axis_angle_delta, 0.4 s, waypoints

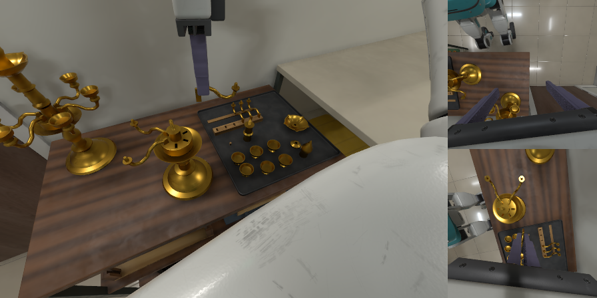R 447 -183 259, -1 1 -100, 88 -48 -1, 7. L 450 260 324, 0 0 -100, 0 100 0, 128. Base. Head -32 52. Camera 134 -40 475, 53 -33 -78, -53 -85 0

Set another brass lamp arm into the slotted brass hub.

right position: -2.9 5.1 2.7; rotation: -0.01 0.01 -1.00 39.6; gripper: 0.0
left position: 0.0 -0.1 0.0
base: 0.0 0.0 0.0
head: 0.1 0.0
